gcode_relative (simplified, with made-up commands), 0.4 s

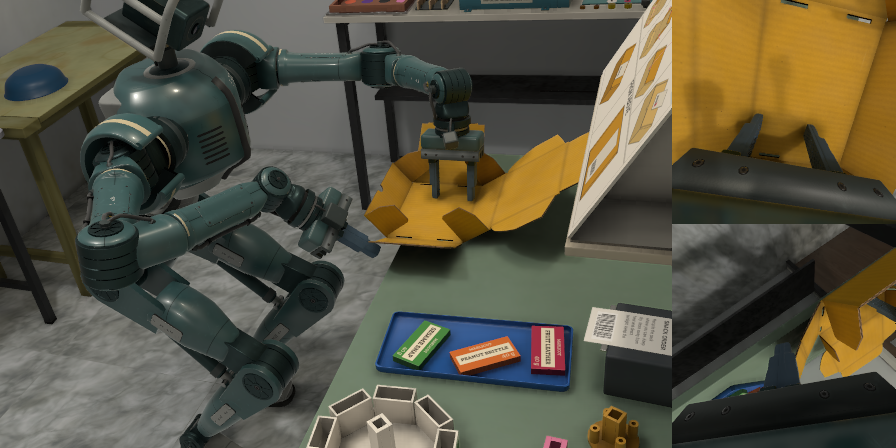R 473 -172 770, 72 22 -66, 6 92 38, 0. L 560 59 753, 0 -17 -99, -100 1 -1, 58. Base. Camera 907 -1183 1529, -37 76 -53, 92 36 -14

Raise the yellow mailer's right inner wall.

T1 G91 G1 X6.6 Y44.8 Z41.8
T2 G91 G1 X0.0 Y0.0 Z0.0 A0.0 B0.0 C0.0 S58.3
